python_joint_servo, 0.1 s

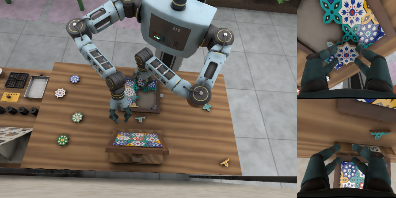R joints 78 35 -89 104 -120 62 130, 530 -36 78, 41 29 -87, -57 82 0, 27, tips 19 -22 131, 19 21 131, -19 21 131, -19 -21 131. L joints 75 9 -93 116 -105 93 -2, 270 -46 56, 0 2 -100, -34 -94 -1, 39, tips 19 27 130, 19 -28 131, -19 -28 131, -19 27 131. Torso joints 679. Base. Camera 733 147 897, -41 -12 -91, -44 89 8
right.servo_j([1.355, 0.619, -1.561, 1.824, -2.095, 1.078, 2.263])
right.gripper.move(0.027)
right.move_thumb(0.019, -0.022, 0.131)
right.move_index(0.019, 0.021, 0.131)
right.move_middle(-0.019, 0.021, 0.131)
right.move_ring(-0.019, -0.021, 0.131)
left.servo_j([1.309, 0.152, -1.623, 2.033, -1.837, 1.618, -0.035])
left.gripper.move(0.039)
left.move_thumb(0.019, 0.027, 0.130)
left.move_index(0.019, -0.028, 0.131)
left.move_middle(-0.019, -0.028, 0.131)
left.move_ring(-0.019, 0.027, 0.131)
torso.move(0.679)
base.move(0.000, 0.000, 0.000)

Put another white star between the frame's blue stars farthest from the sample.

right.gripper.move(0.026)
right.move_index(0.019, 0.022, 0.131)
left.servo_j([1.298, 0.116, -1.635, 2.005, -1.860, 1.598, -0.030])
left.gripper.move(0.024)
left.move_thumb(0.019, 0.018, 0.128)
left.move_index(0.019, -0.011, 0.126)
left.move_middle(-0.019, -0.011, 0.126)
left.move_ring(-0.019, 0.012, 0.126)
